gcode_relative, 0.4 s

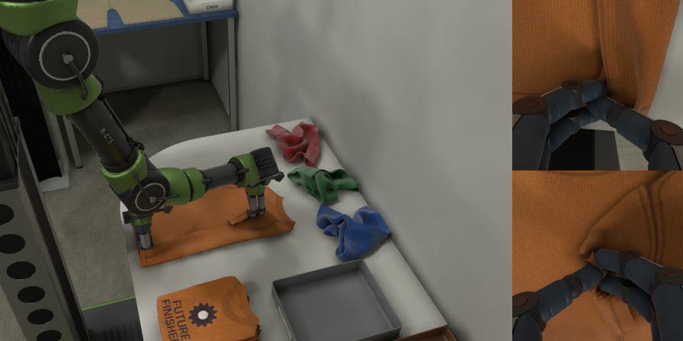R 488 -7 31, 1 0 -100, 0 -100 0, 0, tips 0 -5 141, 12 6 144, -12 7 144. L 174 -47 27, 1 -1 -100, 0 -100 1, 0, tips 0 0 140, 12 -1 143, -12 -2 143. Base. Camera 147 -1087 1152, 23 72 -65, 95 -30 0

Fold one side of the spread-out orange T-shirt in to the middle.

T1 G91 G1 X0.1 Y2.6 Z-0.1
T1 M100 (thumb) 0.0 -4.9 4.1
T1 M100 (index) 0.0 3.5 2.6
T1 M100 (middle) 0.0 2.7 2.8
T2 G91 G1 X0.6 Y2.8 Z-0.4
T2 M100 (thumb) 0.0 13.4 8.7
T2 M100 (index) 0.0 -11.4 5.7
T2 M100 (middle) 0.0 -12.2 6.5
